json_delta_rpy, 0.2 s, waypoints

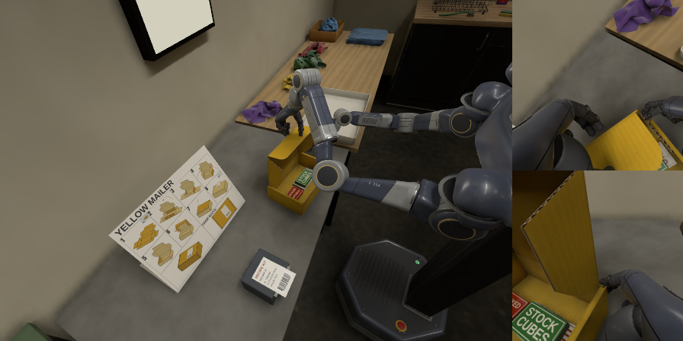R 580 -43 55, -14 64 -75, 98 17 -4, 96, tips 15 -12 123, 24 106 124, 7 107 125, -10 40 66, -22 39 59. L 607 44 250, -29 1 -96, -96 4 29, 50, tips 15 -14 124, 23 -79 125, 6 -79 126, -10 -40 66, -22 -39 59. Base. Camera 258 709 834, 44 -53 -72, -82 -57 -8

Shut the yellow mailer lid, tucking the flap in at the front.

{"right": {"position": {"x": -0.2, "y": 0.2, "z": 0.1}, "thumb": {"thumb_x": 0.0, "thumb_y": -0.6, "thumb_z": -0.2}, "index": {"index_x": 0.0, "index_y": 0.0, "index_z": 0.3}, "middle": {"middle_x": 0.0, "middle_y": -0.2, "middle_z": 0.0}, "little": {"little_x": 0.0, "little_y": 0.1, "little_z": 0.1}}, "left": {"position": {"x": -1.0, "y": 0.6, "z": -17.8}, "rotation": {"roll": 0.2, "pitch": 0.7, "yaw": 0.1}, "thumb": {"thumb_x": 0.1, "thumb_y": 0.3, "thumb_z": 0.0}, "index": {"index_x": 0.0, "index_y": -0.2, "index_z": 0.0}, "middle": {"middle_x": 0.0, "middle_y": 0.2, "middle_z": 0.2}, "ring": {"ring_x": 0.0, "ring_y": 0.0, "ring_z": 0.1}, "little": {"little_x": 0.6, "little_y": -0.2, "little_z": 0.6}}, "base": {"forward": 0.0, "left": -0.1, "turn_left": 0.0}}
